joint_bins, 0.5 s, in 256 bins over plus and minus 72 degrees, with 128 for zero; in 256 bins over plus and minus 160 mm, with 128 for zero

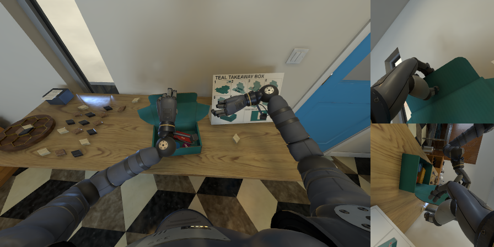R joints 35 43 -19 87 106 -80 -129, 576 -223 183, 65 50 -57, -61 80 0, 35, tips 15 22 124, 24 72 125, 6 72 125, -10 40 66, -22 39 60. L joints 34 19 -63 112 -66 -61 82, 572 -4 279, 96 -11 -25, -24 3 -97, 22, tips 14 -29 124, 24 -68 126, 6 -65 126, -10 -40 66, -21 -39 59. Torso joints 786. Base. Head -6 49. Camera 127 -8 615, 65 -7 -76, -11 -99 0

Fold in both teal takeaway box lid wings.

128 128 128 128 128 128 128 93 128 128 128 128 128 128 128 128 128 128 128 128 128 128 128 126 129 122 117 96 125 154 20 129 128 128 128 130 128 128 128 128 128 128 128 128 128 128 128 128 128 128 128 128
